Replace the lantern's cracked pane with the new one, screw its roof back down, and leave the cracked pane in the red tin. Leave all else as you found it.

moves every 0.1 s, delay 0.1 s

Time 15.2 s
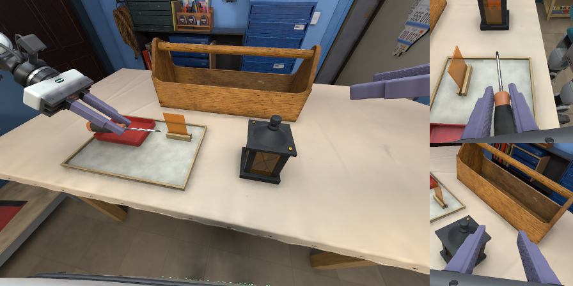C546 R566530315466553578588489546056e634550240 L438567330570571495499494400026e372544266

R468496514503506497500 L540484518493479501500
R466497514503507496500 L544483519492476501500
R464497515504508496500e471471549 L546483520492475501500e514488522
R463497515504508497500 L546483521493474501500
R464496514503508497500e468461535 L546482520493474501500
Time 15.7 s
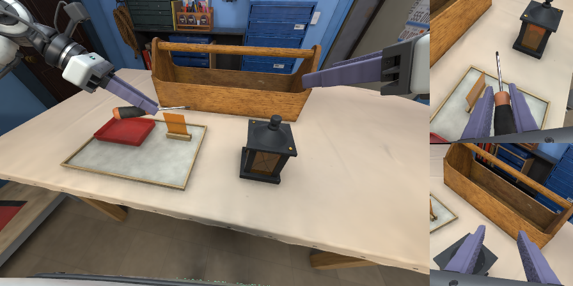C546 R549528322480549585593481532056e622539268 L461558340566574513539481410026e378541276

R464497514503508496500e466455528 L546483520492474500500
R465497514503508496500e464456523 L545483520492475500500
R464497515503507497500e460460519 L545483520492475501500
R468497514503507497500e462462513 L545483519492474501500
R472498512502506497500e465465507 L545483519492474501500
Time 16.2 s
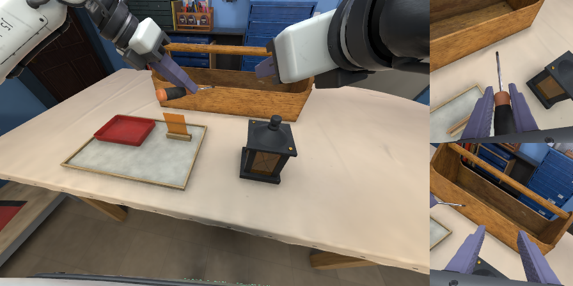C546 R529526330497545589595473516056e601517285 L486548351554579530575471441026e395530292

R478499508501504498500e474473502 L544483519492474501500
R486500505501502499500e484484500 L544483519492474502500
R494501506e494491498 L545483517492474502500
R499503509500500500500e501495497 L545483515493474501500
R501506513e504496496 L532486498495481501500
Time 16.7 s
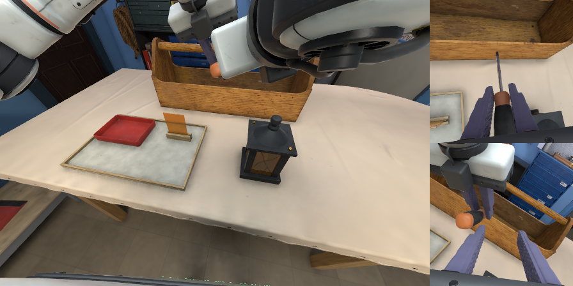C546 R519526335506542591595469508056e588504286 L511539361534586539594468488026e428513302

R501507516e505499497 L515491477497490500500
R500506514 L502493472499496500500
R499505509 L498493479
R501503506 L500495488
L500498495499500500500
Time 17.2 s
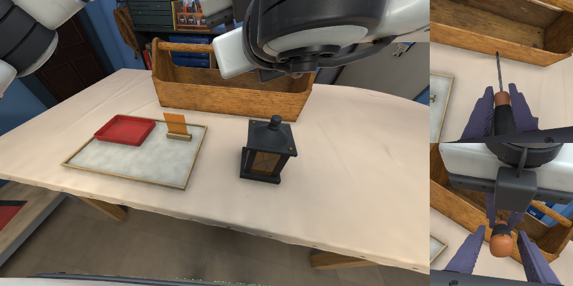C546 R519529342506542590595469508056e590504286 L520533353525588541595469508026e439506301

hold
R499500499
hold
hold
R500500500500500500460
R500500500500500500460
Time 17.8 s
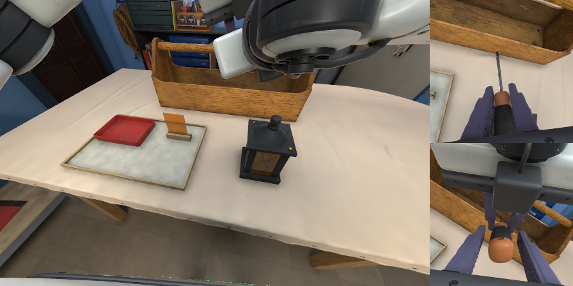C546 R519529343506542591595469508056e590504286 L519533351525588540595469508026e439506300

R500500500500500500460
hold
R500500500500500500463
L500500500
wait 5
L500500500500500500540
L500500500500500500540
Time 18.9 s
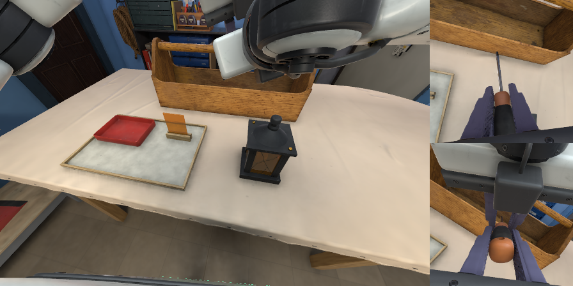C546 R519529343506542590595469508033e590505286 L520533351525588540595469508026e439506300

L500500500500500500540
L500500500500500500540
L500500500500500500540
L500500500500500500540
L500500500500500500540
L500500500500500500540
L500500500500500500540
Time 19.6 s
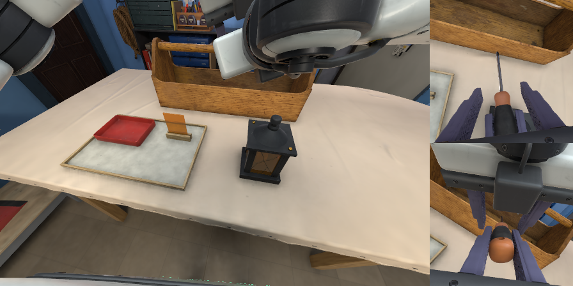C546 R519529343506542590595469508033e590505286 L520533352525588540595469508066e439506300

L500500500500500500540
L500500500500500500540
L500500500500500500528
hold
hold
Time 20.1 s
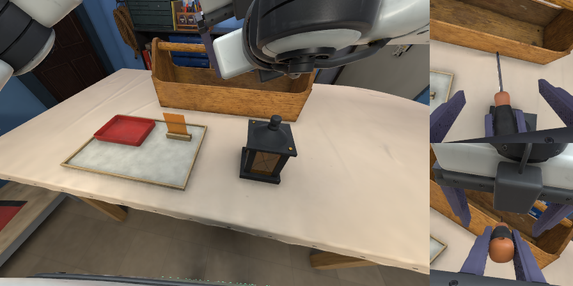C546 R519529343506542590595469508033e590504286 L520533352525588540595469508128e439506300

L499498501
L497493504
L493487508
L483479513
L471476514
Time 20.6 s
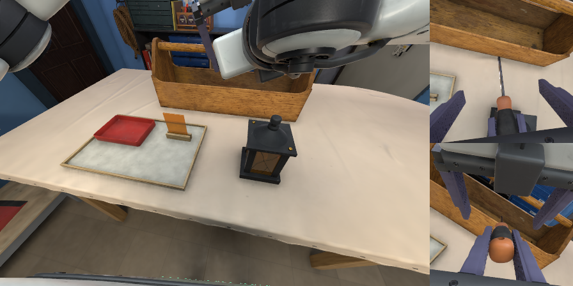C546 R519529343506542590595469508033e590504286 L517529354525588540595469508128e439504300

L458483508
L451493501501501499500
L449501496502504499500
R500500500499501501500 L455507493504509499500
R501499499498502502500 L472515490507518498500
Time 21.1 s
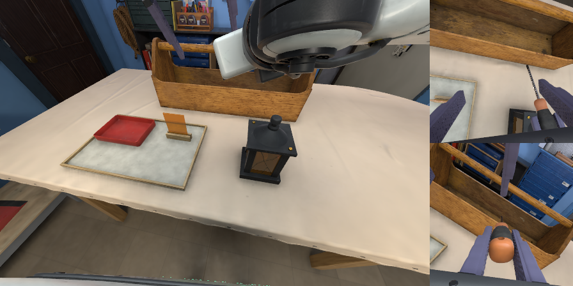C546 R519529343506543590595469508033e590505286 L491524356530586541594467500128e416507297

R503498499495505504500 L490523488509524497500
R506497499491509508500e495492498 L503526487510526497500
R508496499488512511500e494483493 L511526486510526496500
R509495498486514512500e494477489 L516526485510526496500
R508495497485515513500e494481491 L518526485510526496500
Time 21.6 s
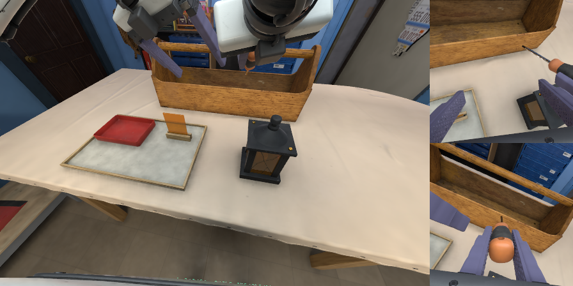C546 R522528342512557581598483497033e588501284 L492536349552577538583466456128e401522295

R508496496485515513500e494484492 L518526485510526496500
R508497497485515513500e495487493 L517527485510526496500
R508498497485515513500e496489493 L517526485511526496500
R507500496485515514500e496491495 L517526484511526497500
R507501496485516514500e497492495 L516527483510526497500
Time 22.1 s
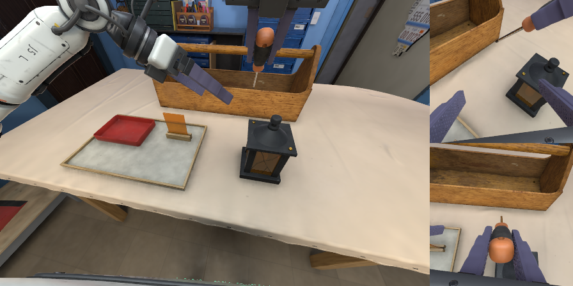C546 R526526340515582556596503471033e585492280 L501550341572566521548475416128e395538293

R507502496485515513500e497496499 L516527483510526496500
R506505496485515513500e498503504 L515527484511526496500
R505507497485515513500e499506505 L515527484511526496500
R505506497486514512500e500502501 L514526484510525496500
R504505497488512510500e501501500 L512523485509522497500
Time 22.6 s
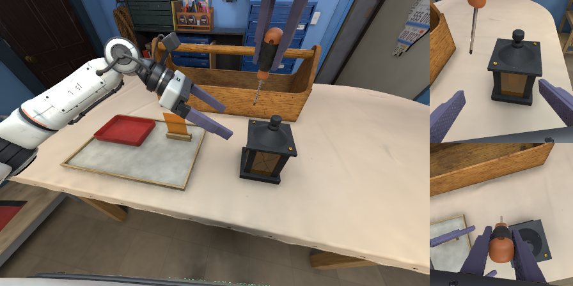C546 R529529338503596527581513442033e584492280 L510565332581559496501491400128e398552293

R503502498492509507500e501502501 L508516489507515498500
R502502499495505504500 L505510494504509499500
R501501499498502502500 L502504497
L500501499500501500500
hold
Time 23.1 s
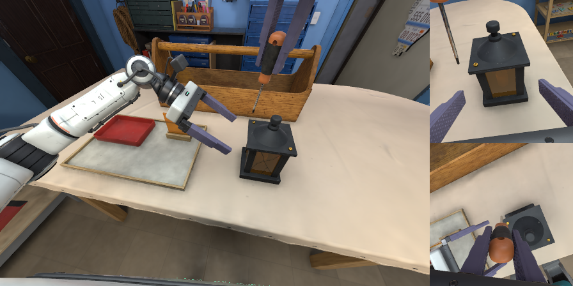C546 R531530337496599515572513432033e584493281 L513572327581557484480500402128e403558294

hold
R499500500499501500500 L505504500
R499500499497502500500 L513510498
R499501498495503499500 L524518495
R499501498494505498500e486495502 L532522493
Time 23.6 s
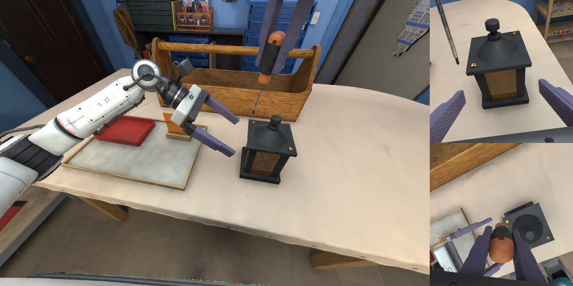C546 R530530337496599512571511430033e584493281 L517575327581557484480500402128e404559295

R498501497493505498500e483492500 L532522494
R498500497493505499500e483492499 L527520495
R499500497495504499500 L519515496
R500500498497503499500e492496499 L512508498
L506504498
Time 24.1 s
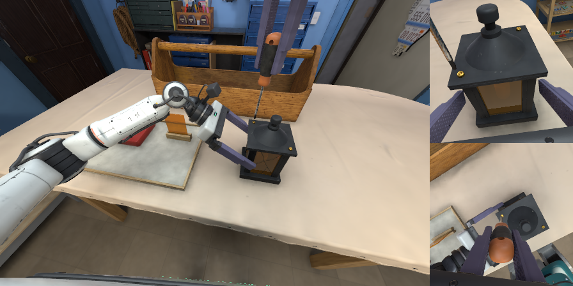C546 R530530335500600501564501424033e576490282 L531585324581557484480500402128e414564297

hold
hold
R500499500
L500500501500500500460
hold
hold
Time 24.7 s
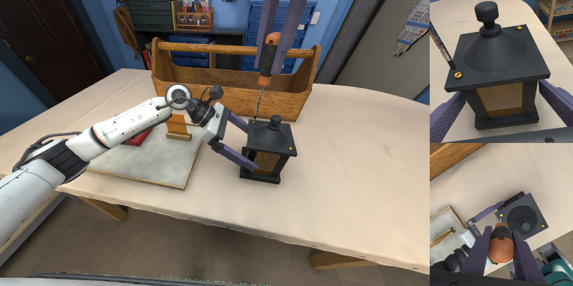C546 R529530335500600500564500423033e575489281 L532585324581557484480500402128e415565297

hold
hold
R500500500499500500500 L500499500
hold
hold
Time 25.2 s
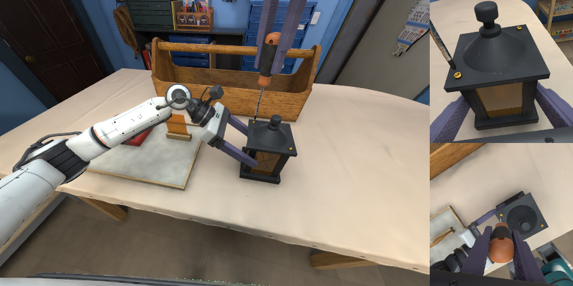C546 R529530335500600500564500423033e575489281 L532585324580557484480500402102e415564297

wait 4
L500498500
hold
hold
R500503500
R500506500
R500506500
R500505500
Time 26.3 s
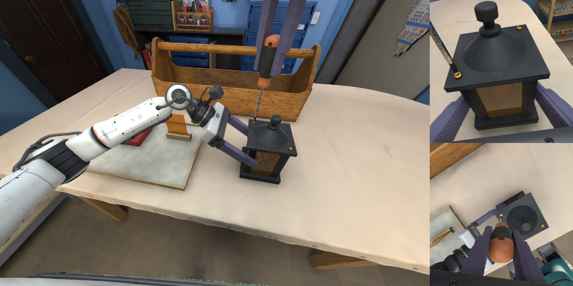C546 R529532335500600500564500423033e575490282 L532585324580557484480500402102e415564297

R500505499
R500505499500496500500
R500505499500477500500
R500505500499458500500
R500505500499448500500e502504502
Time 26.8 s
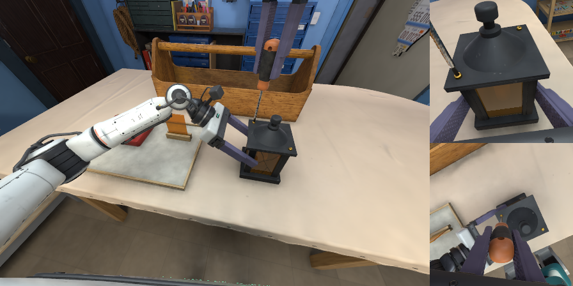C546 R530533335500600501574500433033e576491282 L532585324580557484480500402102e415565298

R500505500500446500500e502501500
R500504500500446500500e503503501
R500504500500446500500e502501500
R500504501499445500500e502502499
R500504501500445500500e501503502
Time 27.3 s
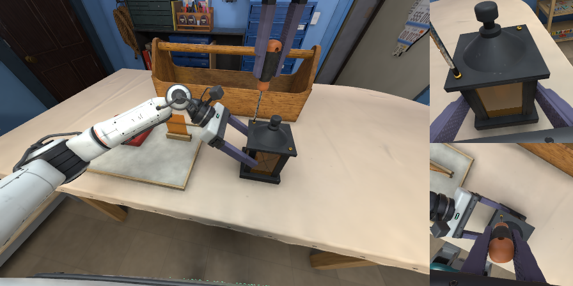C546 R530533335500600500597500524033e577492283 L532585324580557484480500402102e415565297

R500504501500446500500e502501500
R500504501500446500500e502502501
R500504501500446500500e501502501
R500504501500446500500e501501500
R500504501500446500500e502503502
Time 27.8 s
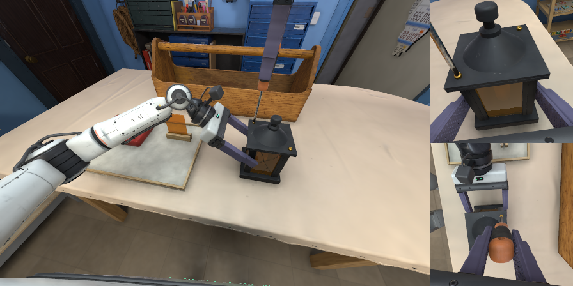C546 R530533336500600500531500595033e576492283 L532585324580557484480500402102e415565297

R499504501500445500500e501501501
R499504501500445500500e501501500
R499504501500446500500e501502501
R499504501500446500500e501501500
R499504500499446500500e500502501
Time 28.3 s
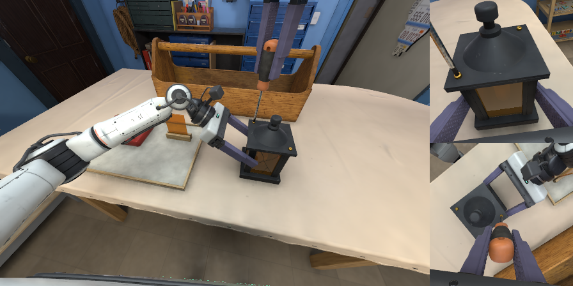C546 R530533336500600500428500570033e576492283 L532586324580557484480500402102e415565297

R499504500500446500500e501502501
R499504500500449501500e501500500
R499504500499468501500
R499504500499488500500
hold
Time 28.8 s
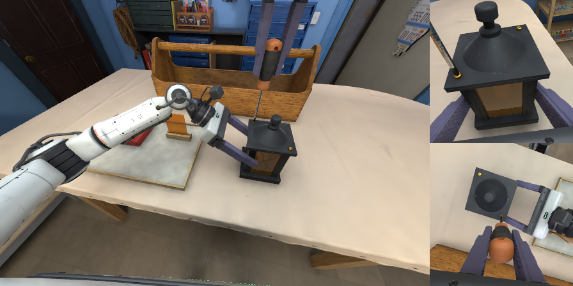C546 R530533336500600500400500500033e576492283 L532585324580557484480500402102e415564298

hold
R500500500
R500496500500504500500
R500495499500524500500
R500496499500546500500
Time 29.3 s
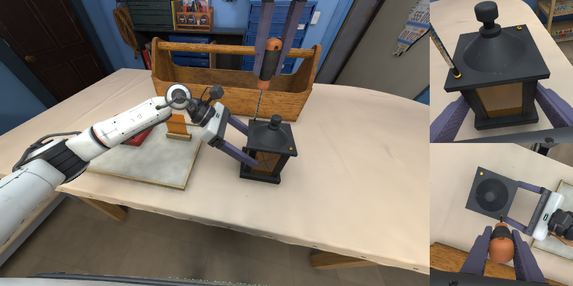C546 R530532336500600500400500500033e575491283 L532585323580557484480500402102e415564297

R500498500500556500500
R500500500500558500500e499490493
R500500499501558500500
R500499498501558500500
R501499499500558500500
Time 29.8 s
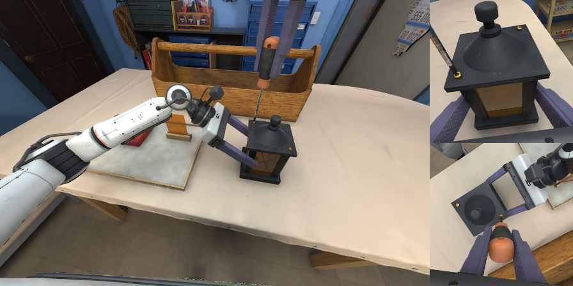C546 R530532336500600500445500584033e574488280 L532586324580557484480500402102e415565297

R501500500500558500500
R500500499500558500500e495491492
R500499498500557500500
R499499499500557500500
R500500499500558500500
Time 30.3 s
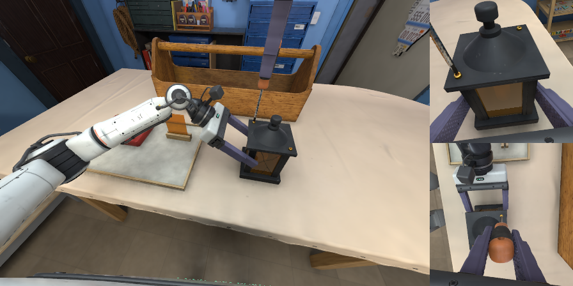C546 R530532336500600500549500587033e572484277 L532585324580557484480500402102e415565297

R500500499501559500500e494490491
R500499499501558500500
R499499499500558500500
R500500500500558500500
R500500500500558500500e496497498
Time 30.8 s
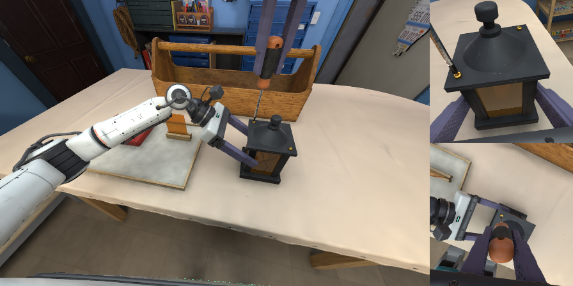C546 R530532335500600500600500496033e569479273 L532585324580557484480500402102e415564297

R499500499500558500500e499500501
R500499500500558500500e501502503
R500500500500558500500
R500500500500558500500e499500501
R500500499499554500500
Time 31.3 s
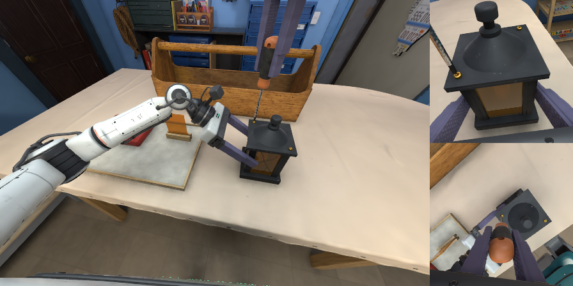C546 R529532336500600500533500405033e568479272 L532585324580557484480500402102e415564297

R500504500499534500500
R500507500500508500500e498497497
R500505499500478500500
R500504499500454500500
R500504499499443500500
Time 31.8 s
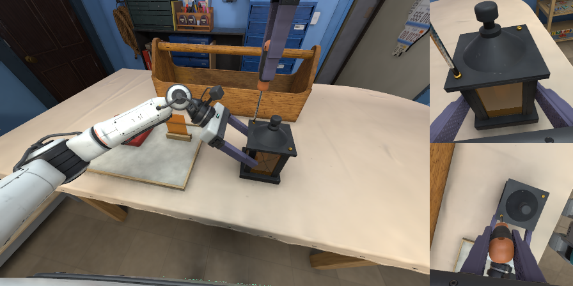C546 R529533336500600500516500401033e569479273 L532586324580557484480500402102e415565298

R501504499499441500500
R501504499500440500500
R501504500500440501500
R501504500499441500500e507509507
R501504501499441500500e505508506
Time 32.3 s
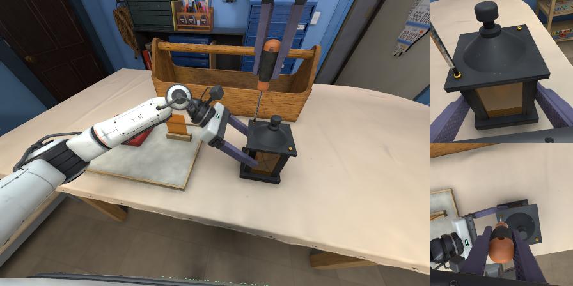C546 R529533335500600500591500458033e573483276 L532586324580557484480500402102e415565298

R501504500500441500500e506509506
R501504500500441501500e507510507
R500504501500440500500e506510507
R500504501499440500500e505511508
R500504501499441501500e505510507
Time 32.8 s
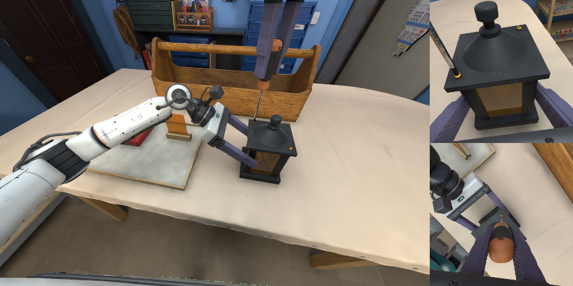C546 R530533335500600500579500562033e575487279 L532585324580557484480500402102e415564297

R500504501500441501500
R500504500500441501500
R500504501500440501500
R499504501499440501500e502508505
R499504501499441500500e500502501
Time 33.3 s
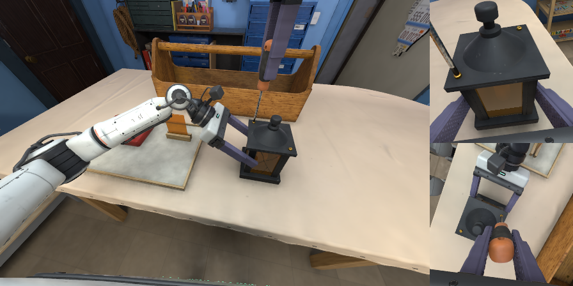C546 R530533336500600500481500598033e576492283 L532586324580557484480500402102e415565297

R499504500500441500500e501502501
R499504500500440501500e502502501
R499504500499440501500e501502501
R499503500499445500500e500503502
R499499500500465500500
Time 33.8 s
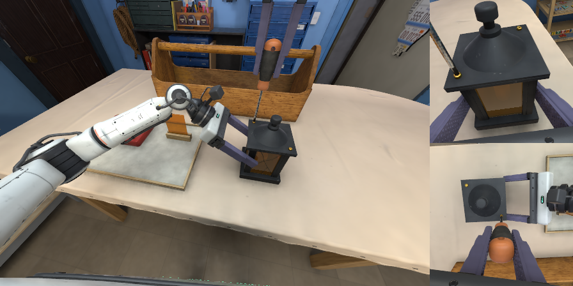C546 R530533336500600500404500529033e576492283 L532585324580557484480500402102e415565297

R499496500499490500500
R500495499500521500500e495490493
R500497499500546500500e497486490
R501498499501556500500
R501499500500558500500
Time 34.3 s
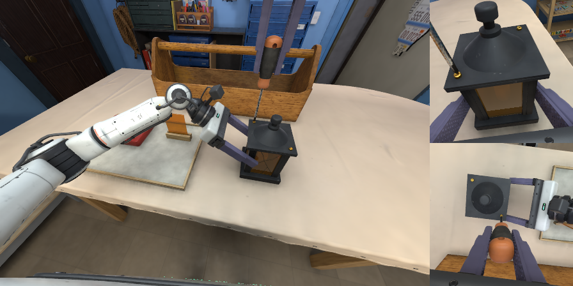C546 R529532336500600500406500533033e574489281 L532585324580557484480500402102e415564297

R500500500500558500500
R500499499500558500500e497491492
R500499499501558500500
R500499499501558500500
R500500499500558500500
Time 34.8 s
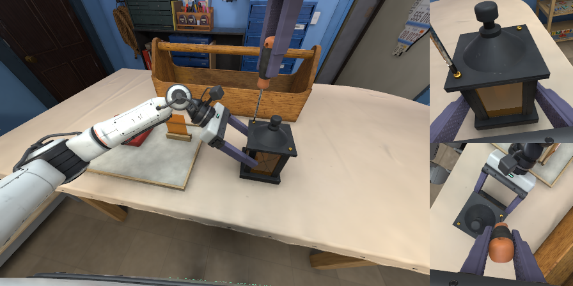C546 R530532336500600500497500600033e573484277 L532586324580557484480500402102e415565297

R501500499500558500500
R500500499500558500500
R500500499500558500500
R500499499500558500500
R500499499500558500500e491491491
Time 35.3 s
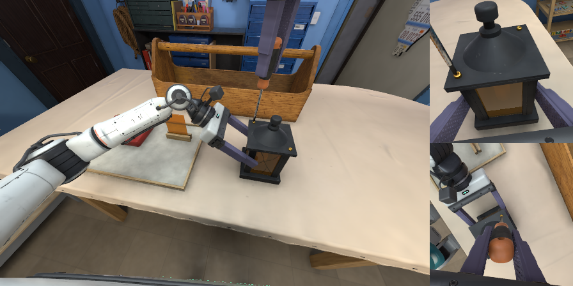C546 R530532336500600500581500558033e571482275 L532586324580557484480500402102e415565297

R499499499500558500500
R499499499500558499500e495497497
R500500500500558499500e500500501
R500500500500558500500
R500500500500558500500e500500500
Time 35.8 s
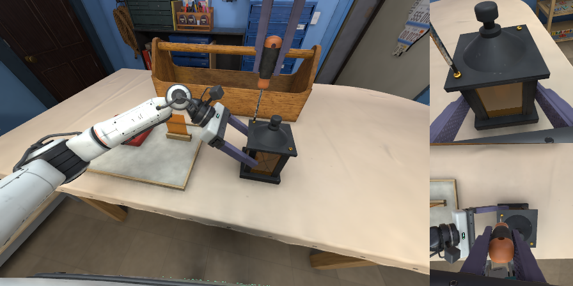C546 R529532335500600500589500454033e568479273 L532586324581557483480500402102e415565297

R499499499500558500500e501502502
R500500500500558500500
R500500500500554500500e500501501
R499499499500534500500
R500500499500512500500
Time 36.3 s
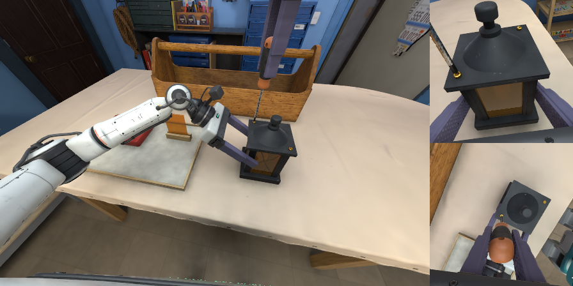C546 R529532336500600500497500400033e568479273 L532585324581557484480500402102e415565297

hold
R500499500500500500500
hold
hold
hold
